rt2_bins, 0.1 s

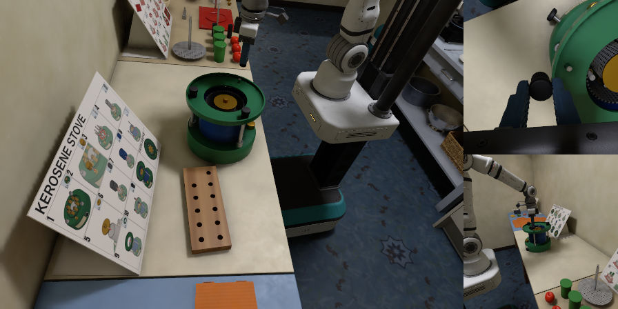R 457 42 250, 1 -1 -100, 40 92 -1, 24. Base. Camera 755 845 722, -25 -63 -73, -96 23 13

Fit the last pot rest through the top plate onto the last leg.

0 130 136 126 128 128 128 255 128 128 128
